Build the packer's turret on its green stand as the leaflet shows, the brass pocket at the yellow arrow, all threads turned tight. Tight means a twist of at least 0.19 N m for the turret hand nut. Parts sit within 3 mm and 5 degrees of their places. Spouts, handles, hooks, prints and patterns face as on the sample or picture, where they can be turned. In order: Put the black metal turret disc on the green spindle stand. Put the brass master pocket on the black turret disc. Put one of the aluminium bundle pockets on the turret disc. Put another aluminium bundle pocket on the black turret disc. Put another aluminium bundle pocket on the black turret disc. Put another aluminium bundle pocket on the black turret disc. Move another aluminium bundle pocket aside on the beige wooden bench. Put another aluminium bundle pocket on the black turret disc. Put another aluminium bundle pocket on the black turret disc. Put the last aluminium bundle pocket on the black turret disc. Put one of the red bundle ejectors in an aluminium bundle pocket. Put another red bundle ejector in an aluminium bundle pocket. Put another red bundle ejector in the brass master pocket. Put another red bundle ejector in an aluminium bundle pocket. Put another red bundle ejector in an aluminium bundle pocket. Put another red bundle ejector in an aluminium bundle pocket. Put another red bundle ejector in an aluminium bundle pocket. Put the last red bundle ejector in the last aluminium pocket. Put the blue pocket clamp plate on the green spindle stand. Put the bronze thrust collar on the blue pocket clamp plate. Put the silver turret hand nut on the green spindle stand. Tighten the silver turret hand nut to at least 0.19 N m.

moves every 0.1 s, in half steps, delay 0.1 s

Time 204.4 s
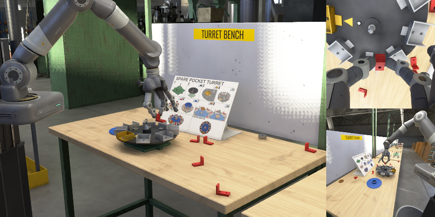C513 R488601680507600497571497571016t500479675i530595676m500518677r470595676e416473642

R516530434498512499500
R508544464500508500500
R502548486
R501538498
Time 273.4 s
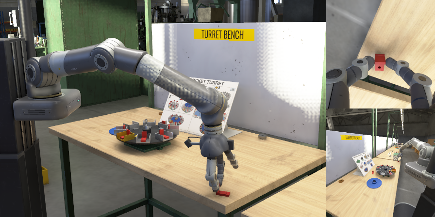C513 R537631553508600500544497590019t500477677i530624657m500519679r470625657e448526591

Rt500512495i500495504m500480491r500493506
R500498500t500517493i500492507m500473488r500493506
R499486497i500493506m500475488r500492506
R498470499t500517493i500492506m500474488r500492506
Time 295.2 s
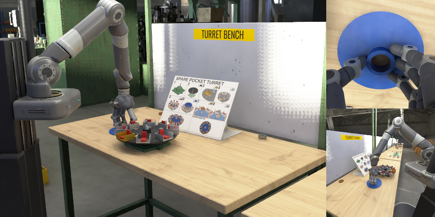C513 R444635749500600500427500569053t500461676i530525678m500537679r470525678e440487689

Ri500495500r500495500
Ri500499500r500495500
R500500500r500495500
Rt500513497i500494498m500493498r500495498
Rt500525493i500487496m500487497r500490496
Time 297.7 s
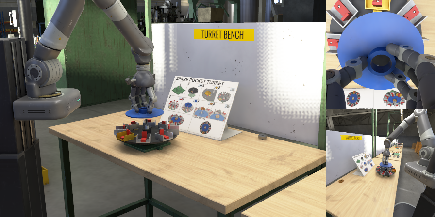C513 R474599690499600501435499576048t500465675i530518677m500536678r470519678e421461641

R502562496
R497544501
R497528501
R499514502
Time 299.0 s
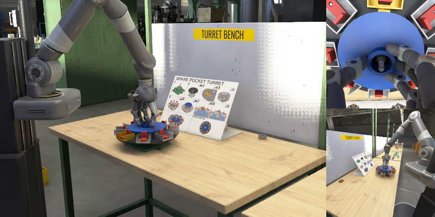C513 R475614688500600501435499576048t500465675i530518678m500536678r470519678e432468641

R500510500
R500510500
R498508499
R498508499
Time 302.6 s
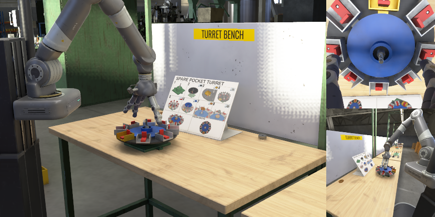C513 R475607688499600500435499576152t500409676i530624658m500589678r470624657e428465640

R517480506t500510499m500489499
R512488503t500508500m500489500
Rt500507500m500488500
R500498500t500506500m500488500
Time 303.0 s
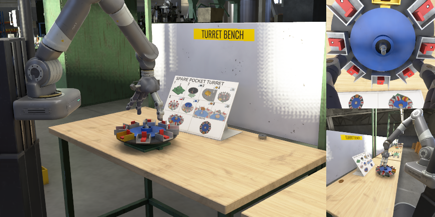C513 R478603689499600500435499576127t500422676i530623659m500573678r470624657e427465640

Rt500507500m500488500
Rt500507499m500488500
Rt500508499m500488500
Rt500508499m500488499 B502500503
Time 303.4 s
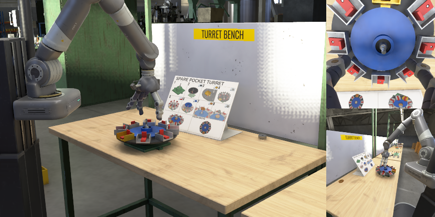C513 R478603689499600500435499576104t500430676i530623659m500558678r470624657e427465640

R500500500t500509500m500488494 B507500513
Rt500510500m500488488 B514500527
R503502504t500510500m500494492 B522501541
Rt500510500m500496493 B529501553
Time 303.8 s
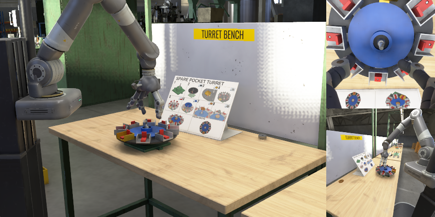C513 R479603694499600500432499574078t500440676i530623659m500541672r470624657e431465643

R501500503t500510498m500497494 B533502562
Rt500512491 B536502569
Rt500512487 B539503572
R499500502t500510493m500496499 B540503572
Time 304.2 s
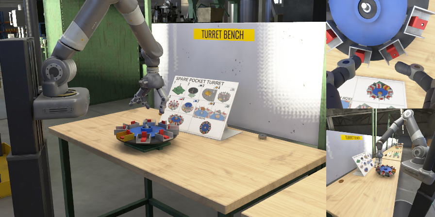C513 R484603716499600500420499560060t500453673i530623659m500536663r470624657e445465656

Rt500509501i500499501m500487496r500495504 B538503569
Rt500499501i500502498m500501500r500501500 B535502564
Rt500500495m500504501 B531502557
Rt500498494m500507502 B526501548
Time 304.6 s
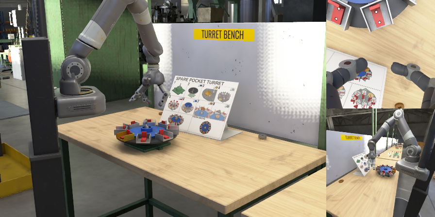C513 R484603742499600500409499542042t500463667i530622659m500529660r470622659e459465675

R501500498i500503497 B519501535
Rt500499498 B511501521
R500498496 B504501509
hold
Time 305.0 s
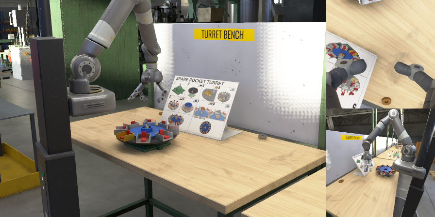C513 R482603755499600499405499531050t500462661i530622659m500535662r470625657e464465686

hold
hold
R499498502 B500500500
R499486506
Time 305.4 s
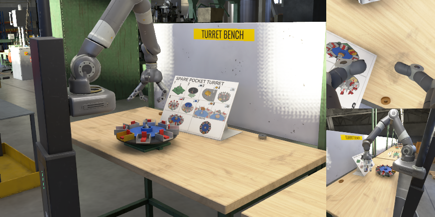C513 R481603755499600500405499531050t500462660i530622659m500535662r470625657e464465686

R497474516
R492482545
R487498574500498500500
R485516591
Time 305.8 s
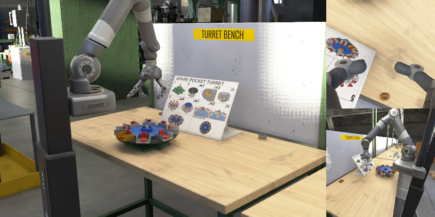C513 R480599759499600500405499531050t500462660i530622659m500535662r470625657e463465688

R486528598500498500500
R491536598502498501500
R496536600502496501500
R506536598502496501500
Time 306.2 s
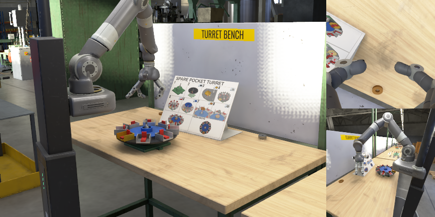C513 R478605780498600500404499529050t500462660i530622659m500536662r470625657e469475703

R510536598502496501500
R521538595
R525536594503496499500
R535536593504496500500
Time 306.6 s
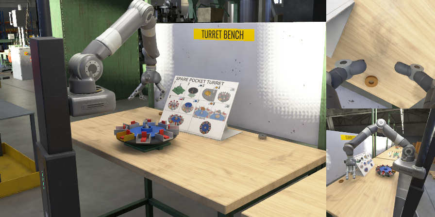C513 R480613802497600499404498527050t500462660i530622659m500536662r470625657e472490719

R541536591
R545536582503498499500
R544536575503496499500
R540538564
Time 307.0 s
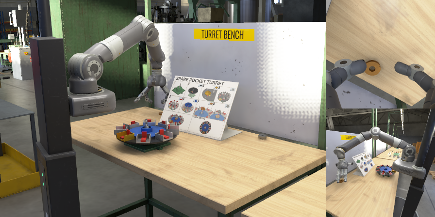C513 R488621821497600500403497525050t500462660i530622659m500536662r470625657e472510734

R535546552
R523544535
R512536517
R506520505
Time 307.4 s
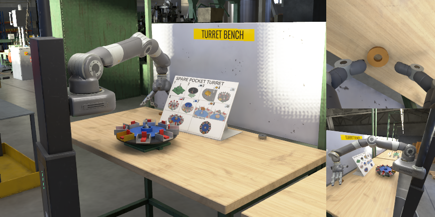C513 R494630833496600500403496524050t500462660i530622659m500536662r470625657e468529743

hold
hold
hold
hold
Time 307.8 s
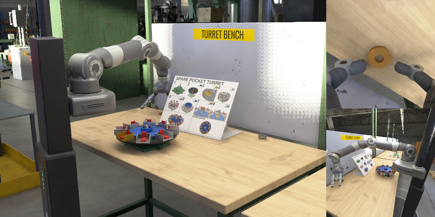C513 R495633834497600501403497524050t500462660i530622659m500536662r470625657e468532744

hold
R500516500
R500530500
R500532500
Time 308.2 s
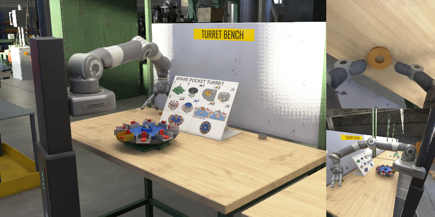C513 R495635833497600501403497524050t500462660i530622659m500536662r470625657e468532744

R501522498
R501510498
hold
hold
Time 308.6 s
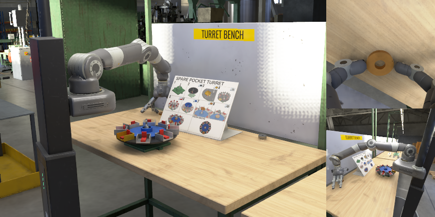C513 R495639834497600501403497524050t500462660i530622659m500536662r470625657e468536745

hold
Rt500505498i500502498m500496498
hold
Rt500504498m500496498
Rt500497500i500503497m500496499
Rm500495500
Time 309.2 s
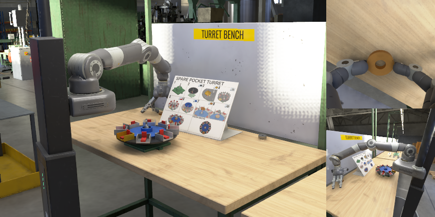C513 R495639834497600501403497524042t500466658i530621660m500532660r470625657e468536745

Rt500499501m500497499r500499501
Rt500504499i500500499m500493497r500494505
Rt500507497i500496503m500490495r500493506
Rt500507497i500494505m500489495r500492506
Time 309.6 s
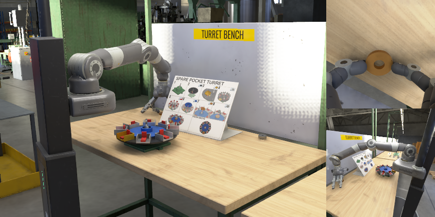C513 R495639834497600501403497524042t500464659i530620661m500529660r470623658e468536745

Rt500508496i500495504m500488495r500492506
R500498500i500496503r500492506
R500494500i500496502r500492505
R500486500i500497502r500492505
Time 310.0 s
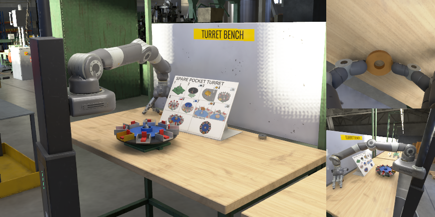C513 R495639834497600501403497524042t500464659i530612668m500529660r470613666e468536745

R500474500t500508497i500498501r500492505
R500458496499498502500i500495503r500492505
R497440492i500496503r500492504
R495422482500498500500i500496502r500493504
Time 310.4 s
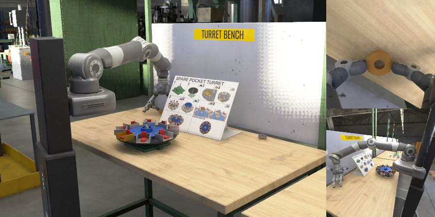C513 R495634833497600501403496523042t500464659i530607671m500529660r470603672e468532744

R491410464500496500500i500498501r500494503e520408459
R489404450500494500500i500501499
R487404445499494502500i500498501
R483406443499492502500
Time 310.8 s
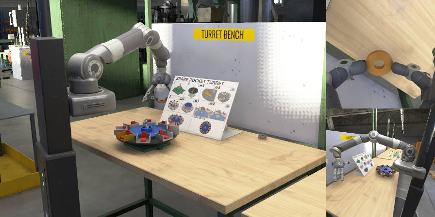C513 R493616827497600501402497520042t500464659i530604673m500529660r470596676e471513736

R482408440497492501500
R485406439497492501500
R484406441499492502500i500498501
R485410444499492502500
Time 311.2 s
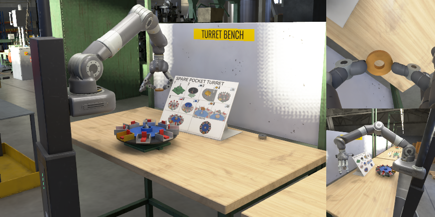C513 R490595814497600501401497514042t500464659i530602674m500529660r470595676e471492722

R486416447497494501500
R488428452497496501500
R488444456499496502500
R490472466e495476469
